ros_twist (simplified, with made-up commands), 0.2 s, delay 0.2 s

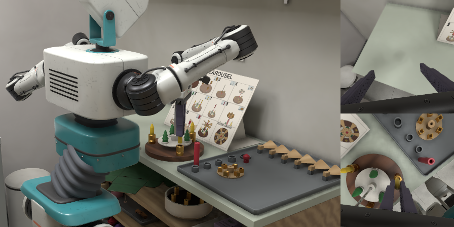R 364 -38 105, 0 0 -100, -82 -57 0, 14. L 371 474 159, 47 17 -87, 34 -94 0, 128. Base. Camera -683 -1168 618, 64 72 -28, 75 -66 2

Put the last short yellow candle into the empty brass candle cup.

right_twist: {linear: {x: -0.003, y: -0.003, z: -0.035}, angular: {x: -0.03, y: -0.03, z: -0.01}}
right_gripper: {position: 0.004}
left_twist: {linear: {x: 0.000, y: 0.000, z: 0.000}, angular: {x: 0.00, y: 0.00, z: 0.00}}
left_gripper: {position: 0.128}
cmd_vel: {linear: {x: 0.000, y: 0.000}, angular: {z: 0.00}}
